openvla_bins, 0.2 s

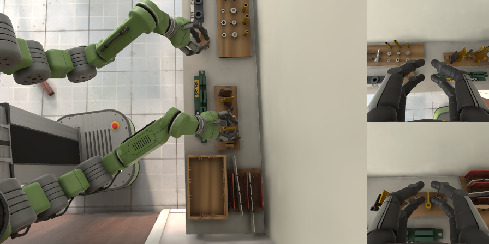R 168 19 1146, 77 6 64, 3 99 -13, 12, tips 18 -14 147, 18 14 147, -18 14 147, -18 -14 147. L 62 -267 1105, 67 12 73, -4 99 -13, 12, tips 18 14 147, 18 -14 146, -18 -14 146, -18 14 146. Camera 1261, 0 -14 -99

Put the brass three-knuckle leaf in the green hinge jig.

128 130 143 128 128 128 25 128 128 128 128 128 128 128 128 128 128 128 128 128 128 128 128 128 128 24 128 128 128 128 128 128 128 128 128 128 128 128
